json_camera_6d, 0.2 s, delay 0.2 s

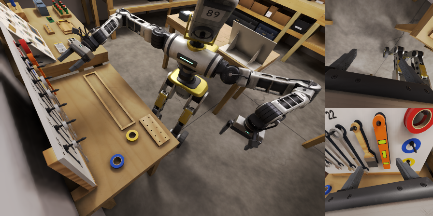R -456 -210 689, -65 73 -23, -76 -58 29, 85. L 323 142 653, -16 59 79, -81 -54 24, 110. Base. Camera 760, 16 -59 -79
{"right": {"position": [-0.456, -0.210, 0.689], "rotation": [-0.072, -0.363, -0.929, -0.760, -0.583, 0.287], "gripper": 0.085}, "left": {"position": [0.323, 0.142, 0.653], "rotation": [-0.569, 0.599, -0.564, -0.808, -0.537, 0.244], "gripper": 0.110}, "base": [0.000, 0.000, 0.000]}

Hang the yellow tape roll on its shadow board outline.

{"right": {"position": [-0.364, -0.115, 0.708], "rotation": [-0.180, -0.073, -0.981, -0.853, -0.485, 0.193], "gripper": 0.090}, "left": {"position": [0.323, 0.142, 0.653], "rotation": [-0.569, 0.599, -0.564, -0.808, -0.537, 0.244], "gripper": 0.110}, "base": [0.000, 0.000, 0.000]}
